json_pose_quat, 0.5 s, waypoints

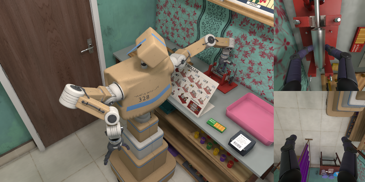R 274 -383 229, 0 0 -100, 0 100 0, 126, tips 0 -74 146, 0 74 147. L 74 782 112, 2 0 -100, -2 -100 0, 26, tips 0 21 145, 0 -21 146. Base. Camera 872 -677 1345, -58 42 -69, 60 80 -2
{"right": {"position": [0.274, -0.383, 0.229], "rotation": [0.001, 0.000, -1.000, 0.000], "gripper": 0.126, "thumb": [0.000, -0.074, 0.146], "index": [0.000, 0.074, 0.147]}, "left": {"position": [0.074, 0.782, 0.112], "rotation": [0.001, 1.000, -0.012, 0.009], "gripper": 0.026, "thumb": [0.000, 0.021, 0.145], "index": [0.000, -0.021, 0.146]}, "base": [0.000, 0.000, 0.000]}

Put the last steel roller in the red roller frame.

{"left": {"position": [0.073, 0.782, 0.108], "rotation": [0.001, 1.000, -0.012, 0.007], "gripper": 0.011, "thumb": [0.000, -0.013, 0.127], "index": [0.000, 0.026, 0.116]}}
